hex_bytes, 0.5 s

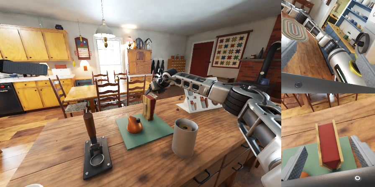R 83 216 665, -32 65 69, 91 0 42, 81. L -191 0 140, 100 7 -3, -1 -32 -95, 110. Base. Camera 442, 0 32 95, 100 0 0

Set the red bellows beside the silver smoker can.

8487FC8457FD84D81B44A800800800800800800000800800800
